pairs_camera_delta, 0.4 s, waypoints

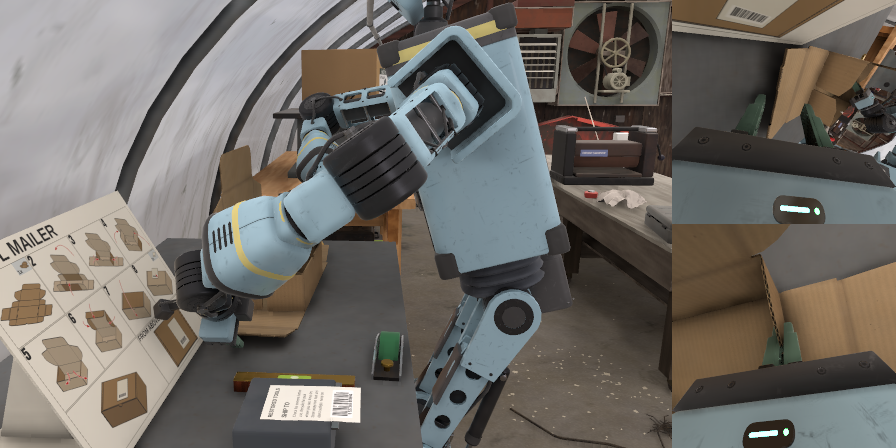R -129 92 1395, -54 80 26, 13 -23 96, 2. L -168 176 996, 11 46 88, 8 -89 45, 50. Base. Camera 446, 0 -97 -24

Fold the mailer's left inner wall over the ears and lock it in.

R: position x=+2 y=+8 z=+3 rotation rx=+0.1 ry=-0.1 rz=+1.3 grip=-1 | L: position x=+3 y=-15 z=+20 rotation rx=-0.3 ry=-0.1 rz=+0.0 grip=-50 | base forward=-1 left=+0 turn_left=+0.0
